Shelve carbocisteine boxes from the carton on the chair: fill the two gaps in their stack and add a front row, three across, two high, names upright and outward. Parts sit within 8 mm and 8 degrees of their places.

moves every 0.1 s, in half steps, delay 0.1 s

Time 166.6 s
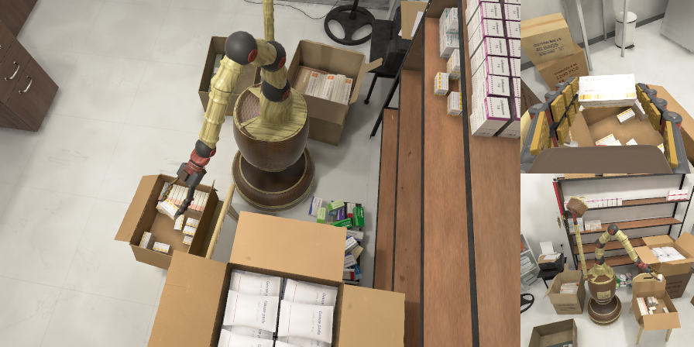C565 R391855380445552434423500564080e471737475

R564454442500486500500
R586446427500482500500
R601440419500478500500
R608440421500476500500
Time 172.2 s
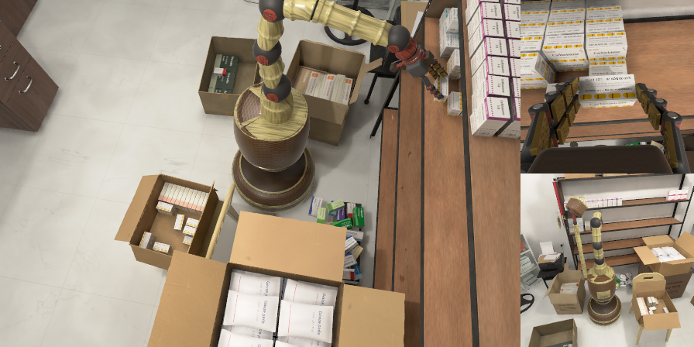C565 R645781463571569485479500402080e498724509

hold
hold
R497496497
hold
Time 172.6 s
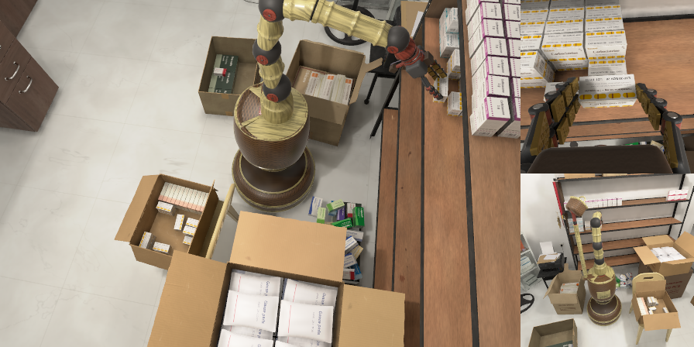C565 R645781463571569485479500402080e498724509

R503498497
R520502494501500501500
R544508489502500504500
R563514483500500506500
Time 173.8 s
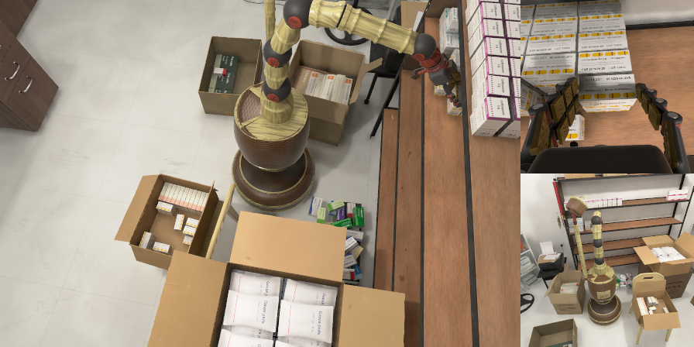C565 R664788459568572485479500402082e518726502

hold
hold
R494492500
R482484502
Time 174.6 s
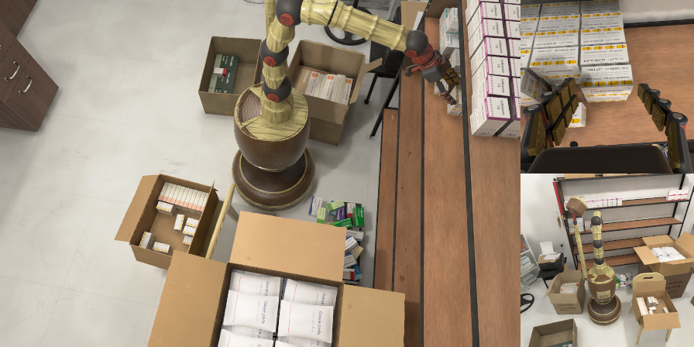C565 R656783460569570485479500402087e511725504

R415476488497508486500e417494532
R425488457497518489500e441496524
R442500431498524493500e466498515
R451508418498528496500e485502510
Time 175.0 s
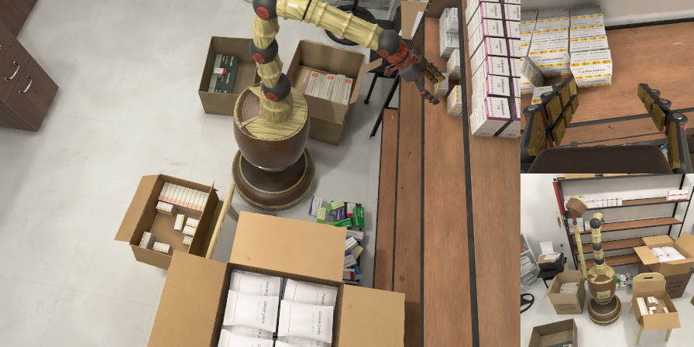C565 R639779455574563477471500404087e493724511

R457506421498526496500e493500507
R464502439498522496500
R476500458499516499500
R487498479
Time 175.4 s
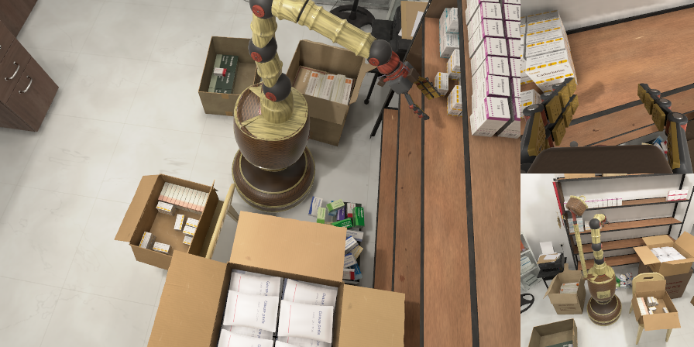C565 R631781441572560465455501410087e490724513

hold
hold
hold
R499498499
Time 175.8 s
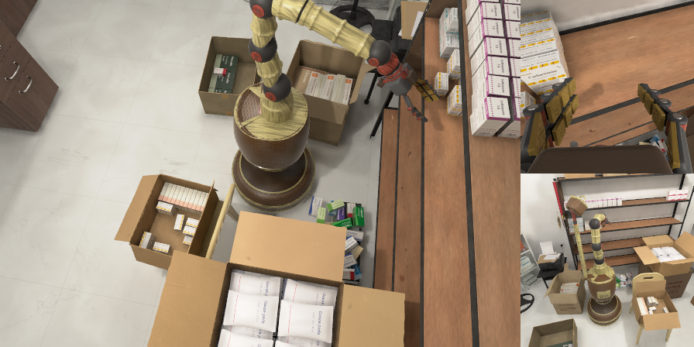C565 R631781440571561463454500411087e490724513

R499498499500500500508
R498498482499504499500
R493500458498508496500
R488504423498514496500
R482506392498518496500
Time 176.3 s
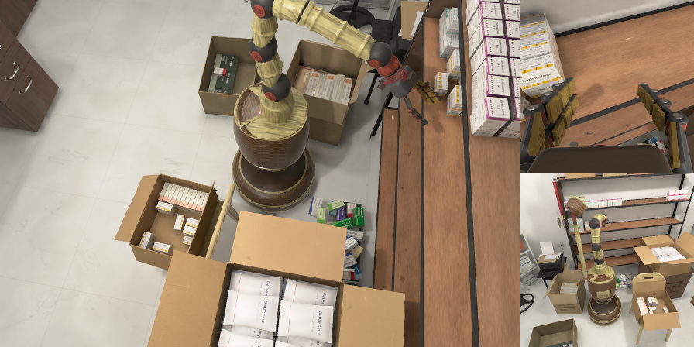C565 R630781436570560461451500413089e492724513

R471510373497522497500
R460512365496524496500
R448514368497526497500
R438514370497526497500
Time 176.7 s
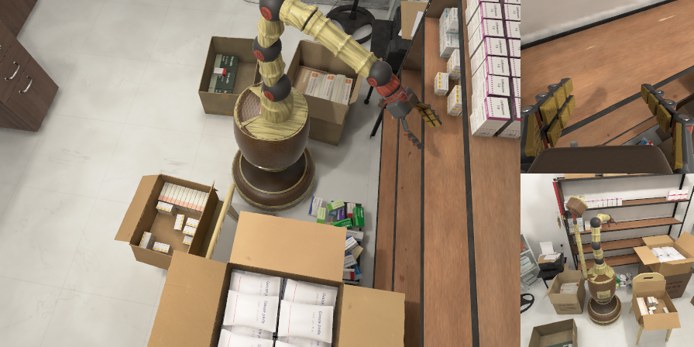C565 R626784411565557451439500420095e499724508

R427516376497526500500
R418520383497526500500
R411522391500524500500
R405528396501524501500
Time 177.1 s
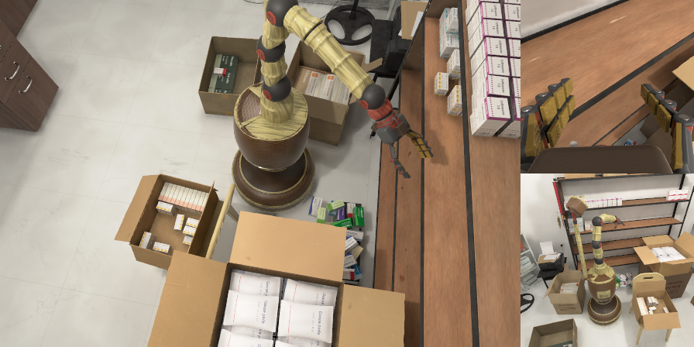C565 R612788385556556439426500432095e504725502

R398532401500524503500
R396536407500524503500
R392536414501524501500
R387536418501524501500
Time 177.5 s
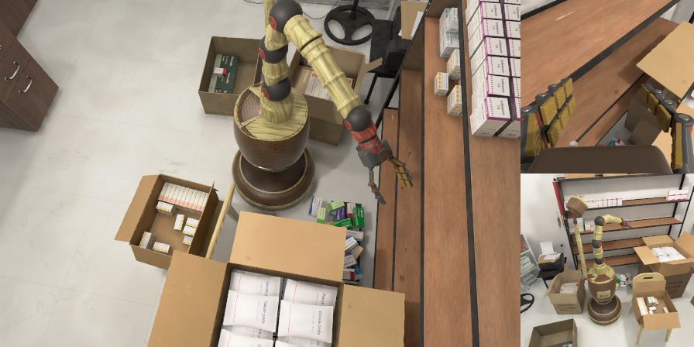C565 R593795364545558432417501445095e507726496

R383538425499524501500
R379538433497524500500
R374536438494524500500
R368536444493524499500
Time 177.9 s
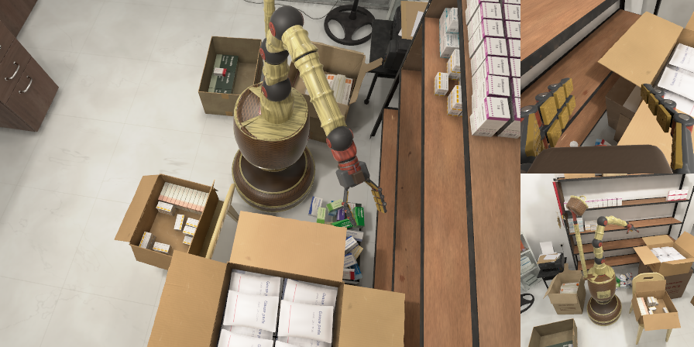C565 R570804348534558426409501459095e507727490

R366532453489524497500
R362528460484524496500
R355524467486524498500
R349522473490524499500
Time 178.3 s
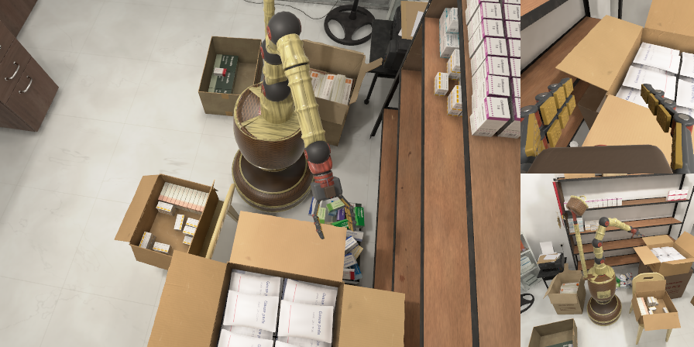C565 R544811338522552417403500475095e505729486

R350520481492524500500
R351518488494524500500
R351516494497524500500
R353514501499524501500
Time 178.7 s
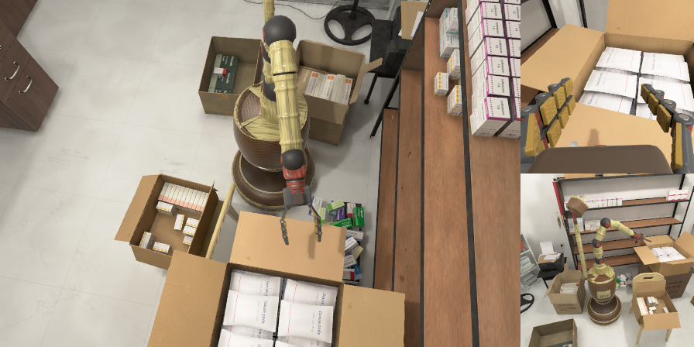C565 R518816333510547412401500489095e501730483

R352518508501526501500
R355518514501526501500
R356520521501524501500
R356520527503524500500
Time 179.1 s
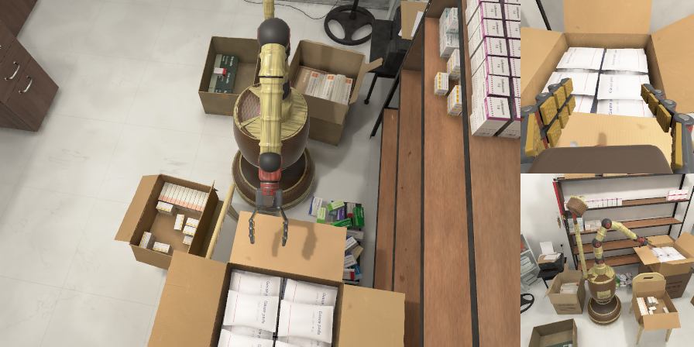C565 R485821333493547412400500508095e497731482

R358522534503524500500
R362526538503524500500
R364532545503526500500
R367534550503526500500
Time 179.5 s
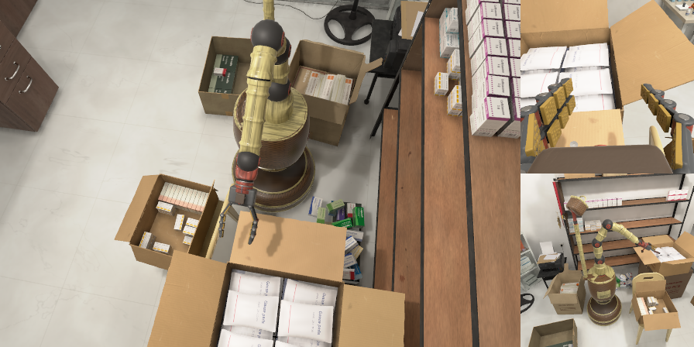C565 R457826339480549415403501523095e492731481

R371538557503524500500
R376542561503524500500
R379546567503524500500
R383546571501524501500
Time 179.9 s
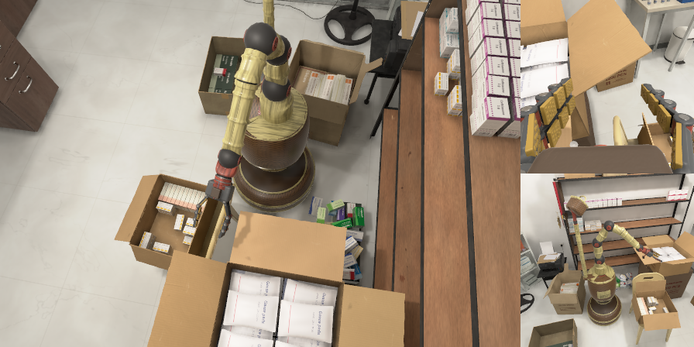C565 R434833348468551420407501537095e486733479

R389548577501524501500
R393552581501524501500
R402552580500524500500
R410550580500522500500
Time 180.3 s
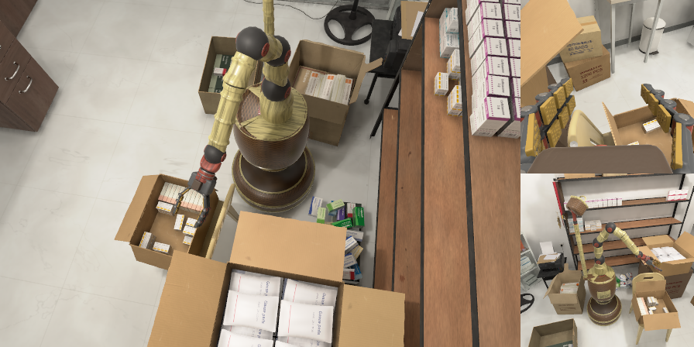C565 R407845365455552427415500553095e479736478

R430540568501518501500
R450528552501514501500
R475516532
hold
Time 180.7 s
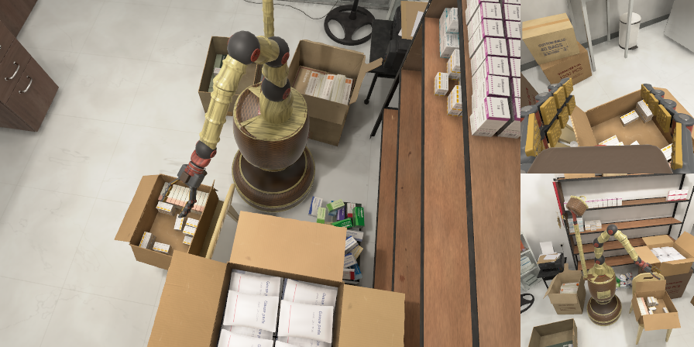C565 R392854378446552434423500563095e472739477

hold
hold
R501496501
hold
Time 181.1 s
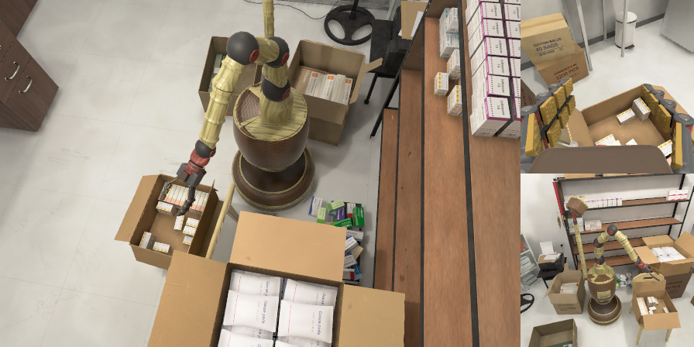C565 R391855380445552434423500564095e472739477

hold
R504494504
hold
hold
hold
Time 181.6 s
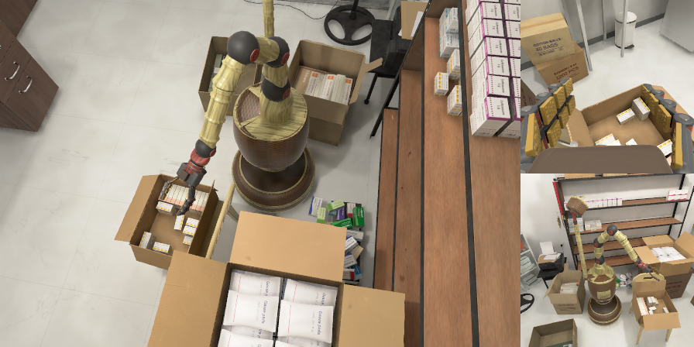C565 R391855380445552435423500564095e472739477

R490516499499502501500
R474538495499504501500
R457570490499504501500
R444588486499506501500
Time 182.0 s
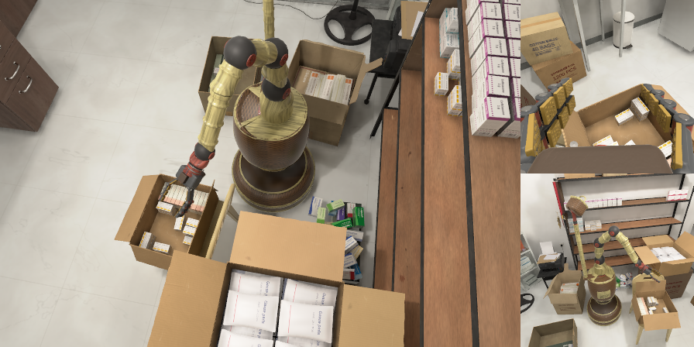C565 R387861379444551435425500566095e469741474

R443606485
R443612482500504500500
R448616479504500498500
R454616473510496498500
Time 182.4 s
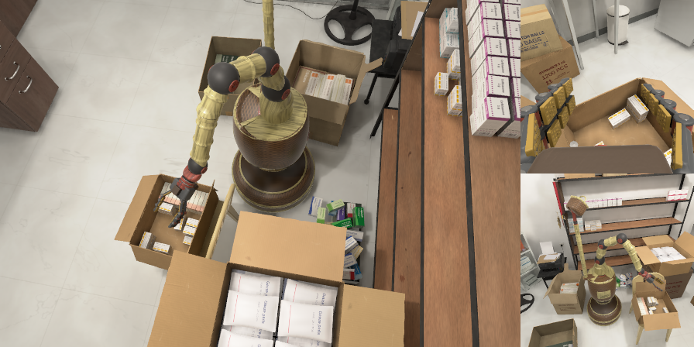C565 R374884375442552437427500568095e454756460

R455616469516490498500
R454616467518482501500
R454616467521478504500
R458618471524476504500
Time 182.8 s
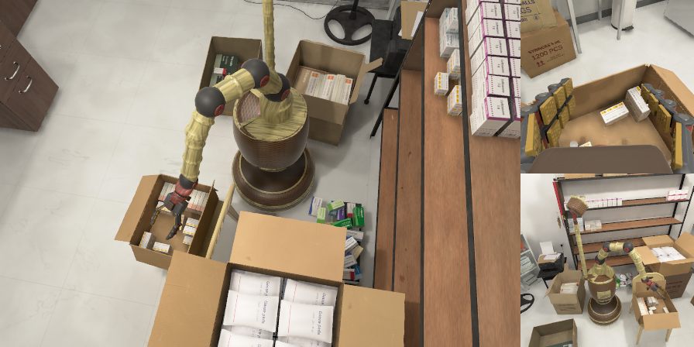C565 R364909368448559438420493560095e440775449

R464620474523476505500
R473622480520478505500
R483620486516484504500
R493610493511490503500
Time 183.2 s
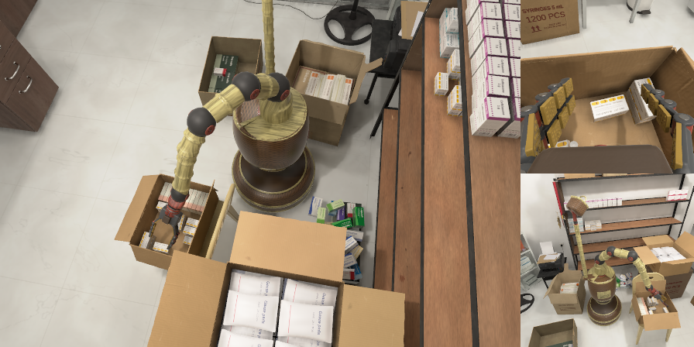C565 R357935363456567441412482545095e428796442

R499586499
R503556500
R503524500
hold
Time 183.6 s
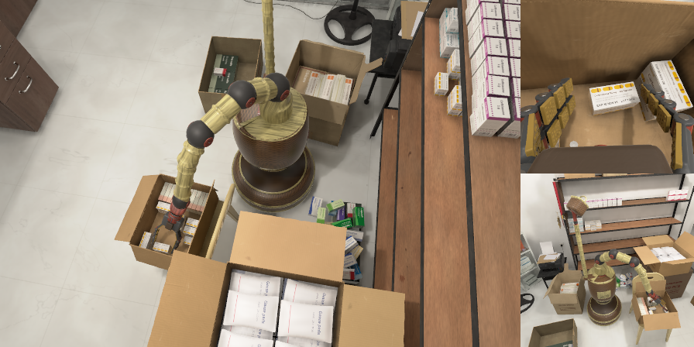C565 R356951362457569442411480541095e424812439

hold
hold
R493508496
R483518492
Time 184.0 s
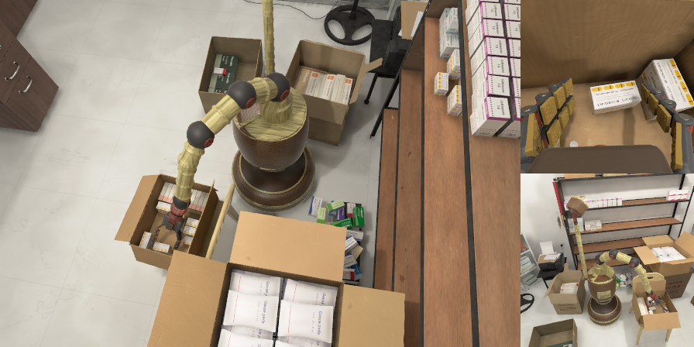C565 R356953362457569442411480541095e424814438

R479528491
R481528491
R489522495
R497512500500498500500
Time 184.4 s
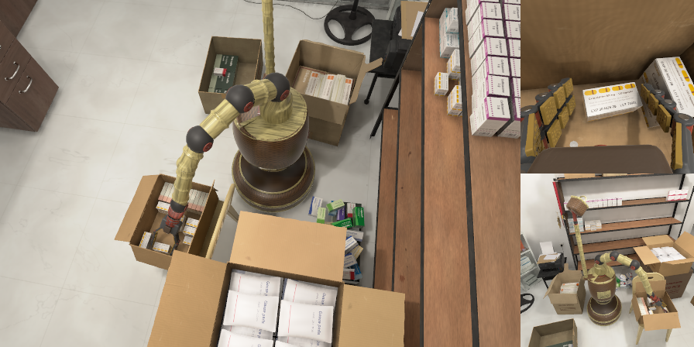C565 R352959360458569442411480541095e422821438

R507502501498494496500
R514498502497492492500
R517494502497490489500
R518492504497490489500
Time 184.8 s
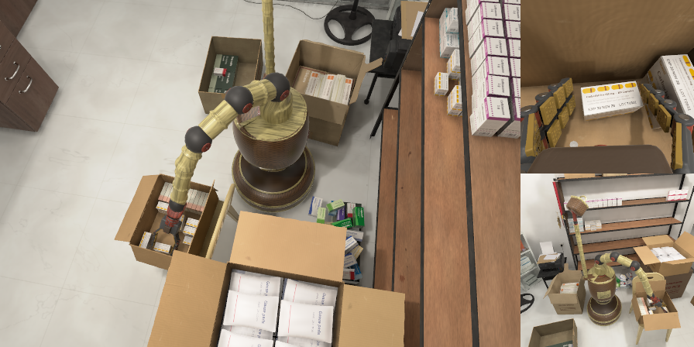C565 R353960360461570440409483539095e420822438

hold
hold
R503496500
hold
R501494501499498499500
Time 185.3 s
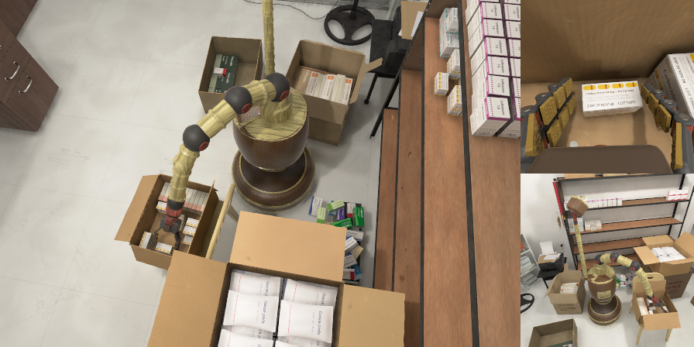C565 R355960360468571437407488535095e419821439

R500492511498494490500
R501490520495490482500
R501498520494490483500
R503508514497494489500
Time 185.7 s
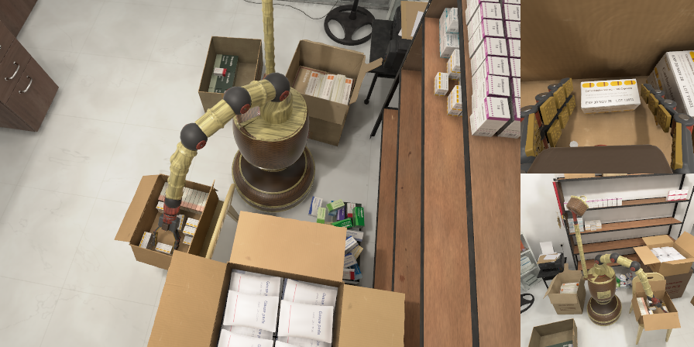C565 R355959362474572435405495531095e415820441

R503506506
hold
hold
R501496501500500500483
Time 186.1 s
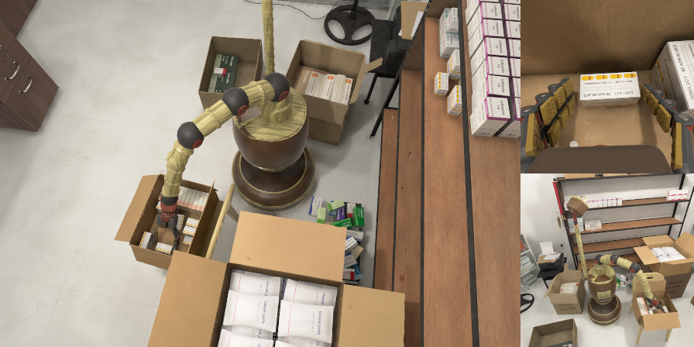C565 R355961363480572434404500529095e413821443

hold
R501496501
hold
hold
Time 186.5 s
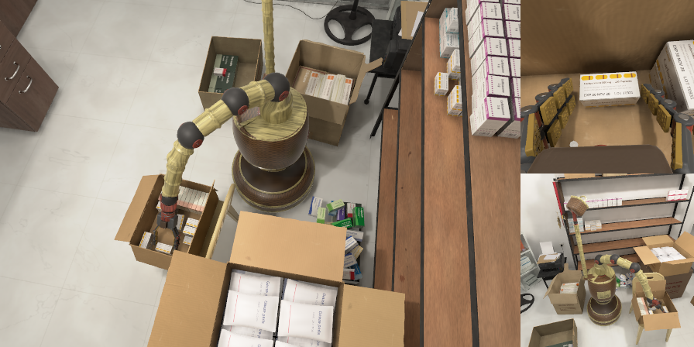C565 R355961363480572434404500529095e413821443

hold
hold
R501496501500500500495
R501484501
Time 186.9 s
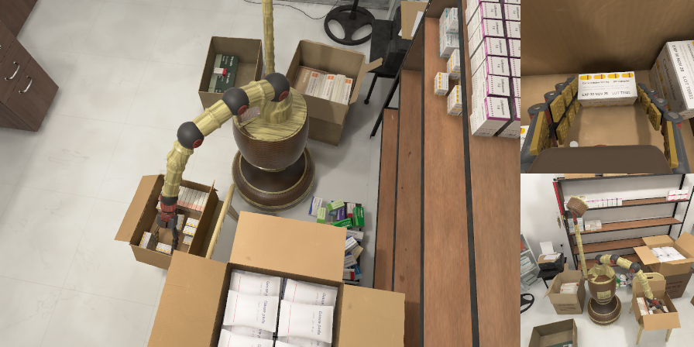C565 R355961364480572434404500529081e413821443

R501462501
R500430500
R501404501
R506398503496502499500
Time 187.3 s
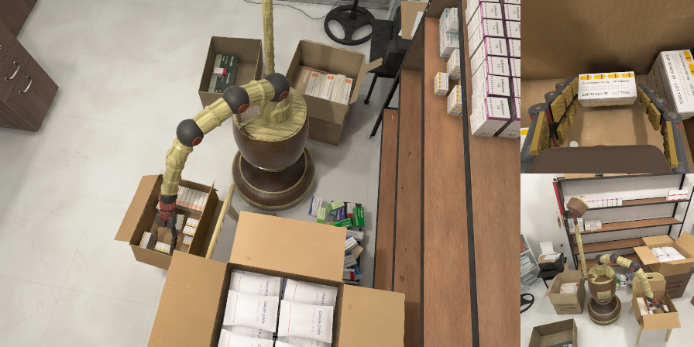C565 R355954364480572434404500529080e413815443

R510410507491506497500
R516426512486514495500
R520432516480522495500
R527432520480526498500
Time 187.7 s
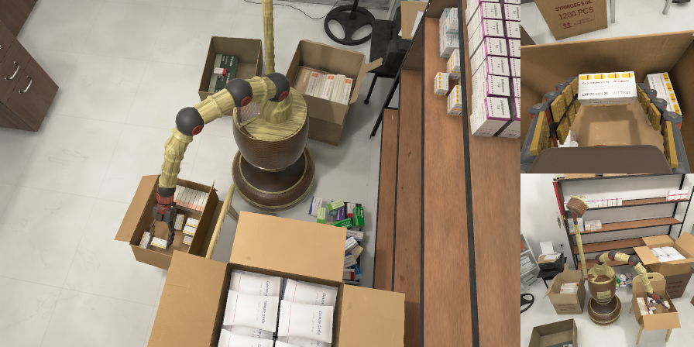C565 R356936365477569431406503534080e417799446

R530428523483530503500
R533420523486532509500
R537414524490532510500
R539408526496530513500
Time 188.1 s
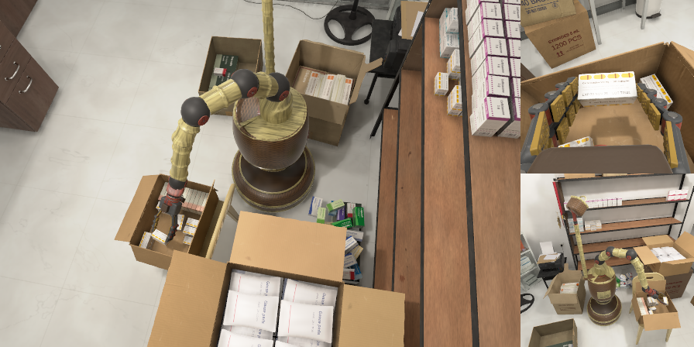C565 R362921369461559429415508553080e426787449

R542402526498526514500
R544398523499518513500
R543396521499510510500
R543396519
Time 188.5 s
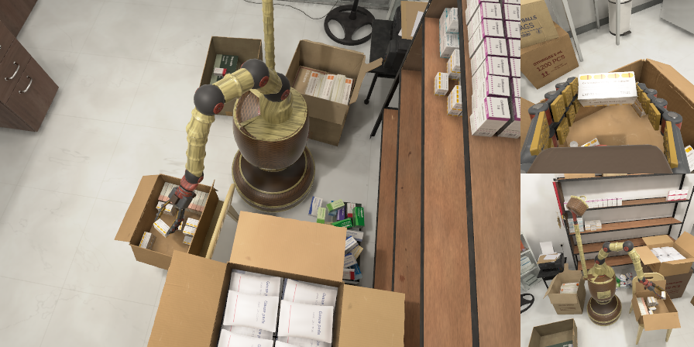C565 R370902375444553437426502567080e441770451

R544396517497500503500
R546394513497496503500
R548396510499494501500
R547396506500494500500
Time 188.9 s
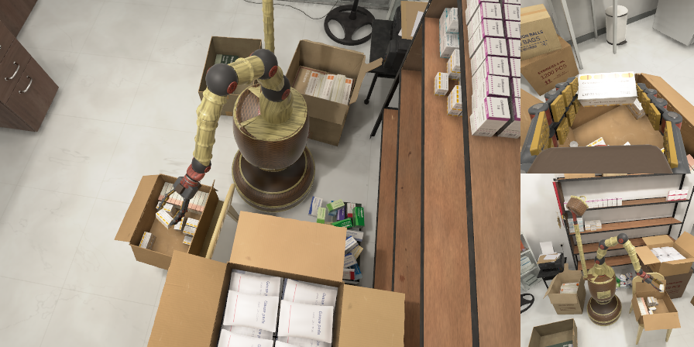C565 R378883379441550437427500569080e454754460

R545396504501494499500
R541408503
R533428503501496499500
R521456501
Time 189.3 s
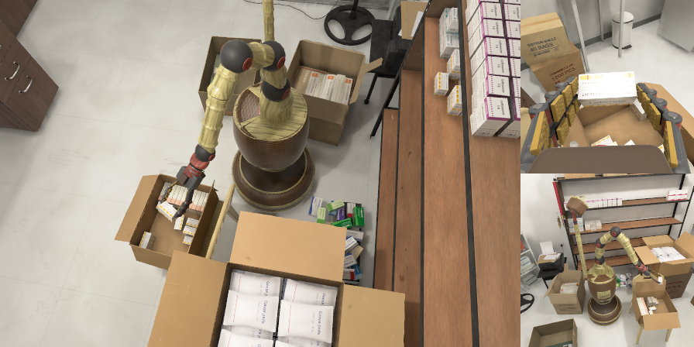C565 R388860381443551435425500566080e468741472

R507478498
hold
hold
R503494503
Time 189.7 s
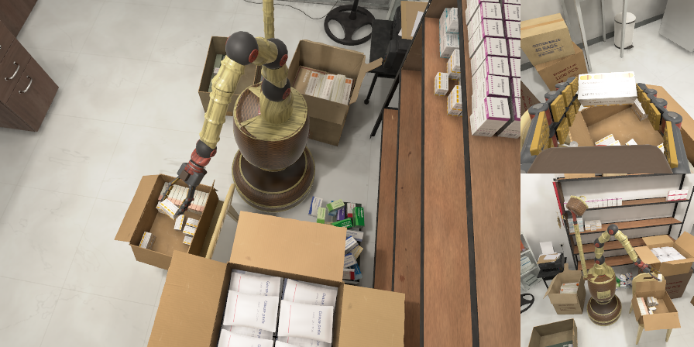C565 R391855380445552435424500565080e471738476

R513488493500496500500
R530476474500492500500
R555462450500488500500
R582448428500482500500
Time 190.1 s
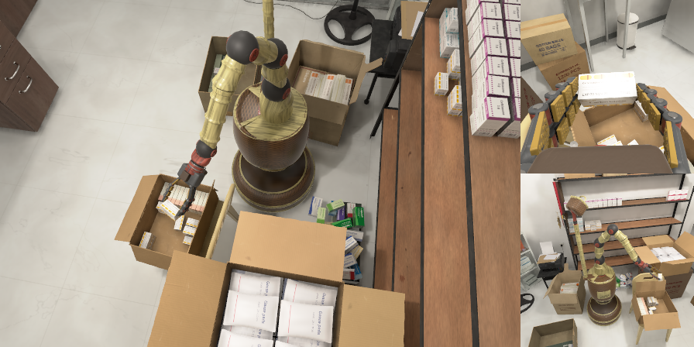C565 R393854378446552433422500563080e472737476

R601438417500478500500
R612434416499476501500
R620436420499474501500
R624440425497474500500
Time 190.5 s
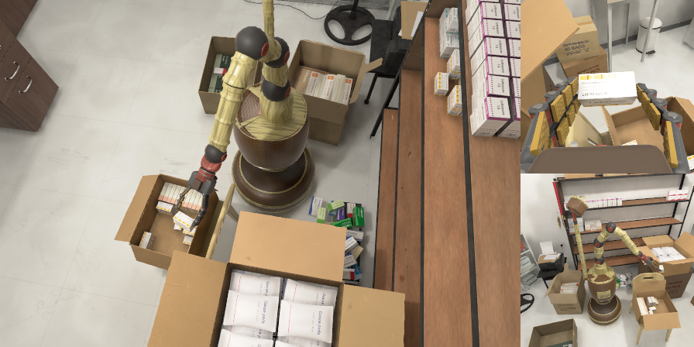C565 R412843362456552427414500552080e481734478

R628444429497474500500
R633448436497474500500
R638450441496474502500
R642454450494474500500
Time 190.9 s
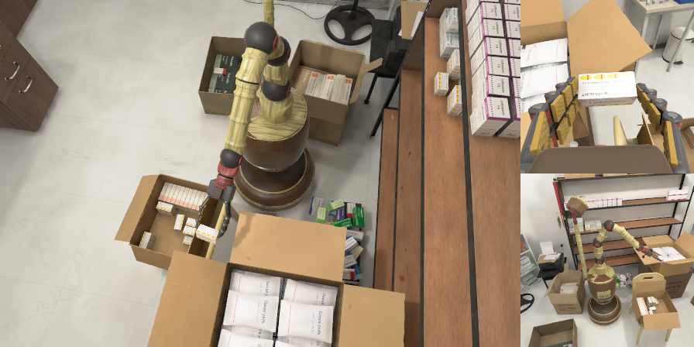C565 R438832347469551420407499536080e488732480

R646460456496474499500
R649462462496472499500e525490499
R651466469497472500500
R652468476497474500500
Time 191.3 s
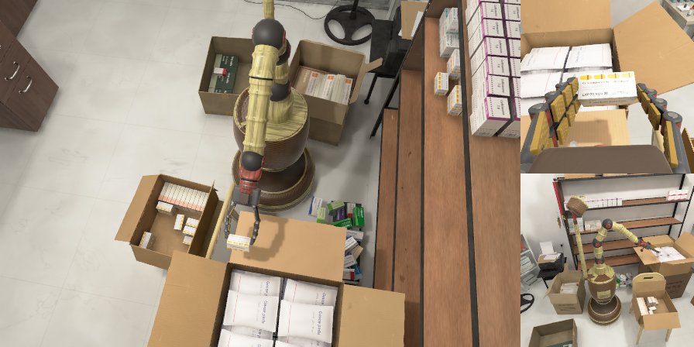C565 R468824337483548414402500519080e494730481

R655472485497474500500
R657472492496472499500
R656474501499472499500
R654476509501474499500
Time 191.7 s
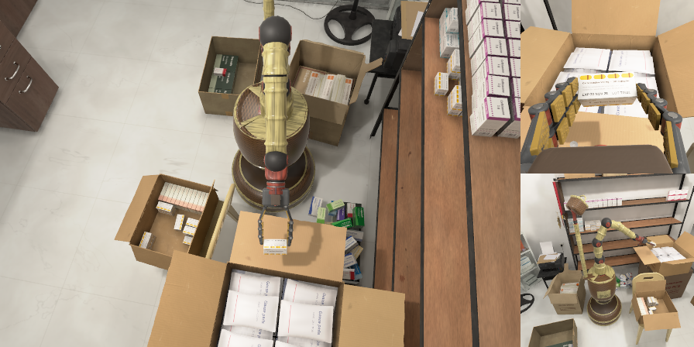C565 R495819333497547412400499503080e499729482

R655472514504474498500
R655472523508472500500
R632474526510476501500
R594478523507484501500
